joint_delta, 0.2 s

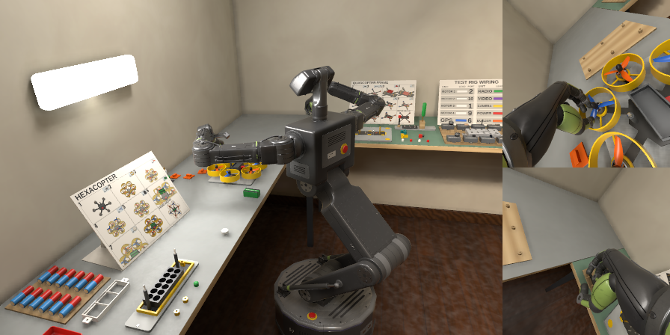R joints 92 86 -63 124 75 -93 54, 400 -393 1009, 1 0 -100, 94 -34 1, 11, tips 17 29 106, 18 65 108, 6 44 74, -10 40 66, -21 39 59. L joints 88 45 -87 85 103 -53 -22, 568 151 885, 4 -6 -100, -53 84 -7, 16, tips 15 -32 124, 23 -64 126, 6 -62 125, -10 -40 66, -22 -39 60. Torso joints 314. Base. Camera -920 1186 1590, 71 -59 -39, -66 -74 -8

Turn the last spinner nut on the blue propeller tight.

R500503500503501501501499t500500500i499500500m500500499r500500500l500500500 L504511492538489507527499t501500500i501503500m500500500r500500500l500500500 B500500500
